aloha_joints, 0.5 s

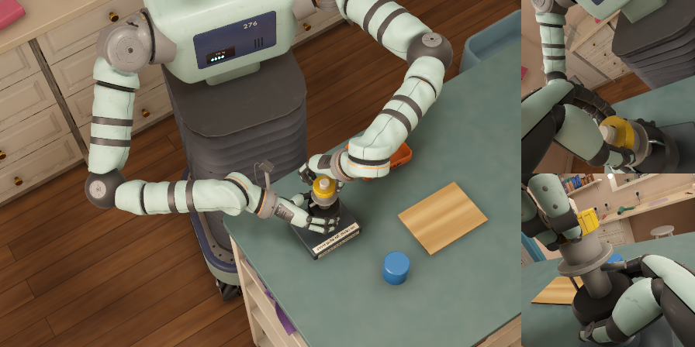R joints 48 37 -52 108 -146 34 -101, 478 61 94, -16 89 -43, 99 17 -1, 63, tips 13 4 104, 18 78 105, 4 80 105. L joints 93 43 -69 79 163 -108 -47, 473 59 189, 0 0 -100, 73 69 0, 44, tips 12 -8 105, 18 -63 105, 3 -65 105. Torso joints 242. Camera 1239 -251 1565, -51 12 -85, 34 94 -7
[1.627, 0.759, -1.204, 1.372, 2.852, -1.877, -0.813, 0.54, 0.012, -0.008, 0.105, 0.018, -0.063, 0.105, 0.003, -0.065, 0.105, 0.836, 0.652, -0.904, 1.885, -2.552, 0.591, -1.765, 0.78, 0.013, 0.004, 0.104, 0.018, 0.078, 0.105, 0.004, 0.080, 0.105, 0.242]

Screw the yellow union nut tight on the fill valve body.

[1.596, 0.979, -1.222, 1.722, 2.399, -1.261, -0.308, 0.67, 0.012, -0.005, 0.105, 0.018, -0.072, 0.105, 0.003, -0.072, 0.105, 0.828, 0.656, -0.901, 1.898, -2.561, 0.595, -1.762, 0.60, 0.018, 0.053, 0.089, 0.017, 0.040, 0.099, 0.004, 0.057, 0.102, 0.242]
